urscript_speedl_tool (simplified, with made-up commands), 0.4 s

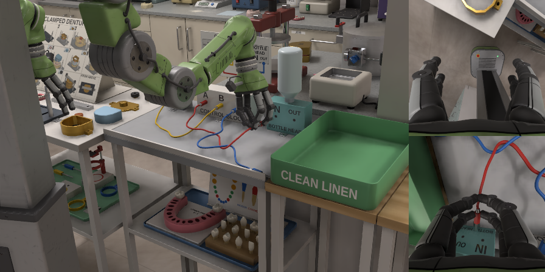R 119 541 1276, 15 96 -23, -74 26 62, 0, tips 18 -3 145, 18 7 146, -18 12 146, -18 -10 144. L -473 472 1301, 0 100 0, 97 0 -22, 126, tips 18 74 147, 18 -74 147, -18 -74 147, -18 74 147. Base. Camera 1459, -2 41 91, 100 5 0

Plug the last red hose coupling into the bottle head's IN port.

right: speedl(in_tool([-0.061, 0.010, 0.018, 0.11, -0.10, -0.38]), a=5)
right: rq_move(255)
right: set_thumb([0.000, 0.000, 0.000])
right: set_index([0.000, 0.000, 0.000])
right: set_middle([0.000, 0.000, 0.000])
right: set_ring([0.000, 0.000, 0.000])
left: speedl(in_tool([0.000, 0.000, 0.000, 0.00, 0.00, 0.00]), a=5)
left: rq_move(0)
left: set_thumb([0.000, 0.000, 0.000])
left: set_index([0.000, 0.000, 0.000])
left: set_middle([0.000, 0.000, 0.000])
left: set_ring([0.000, 0.000, 0.000])
set_base([0.000, 0.000, 0.000])
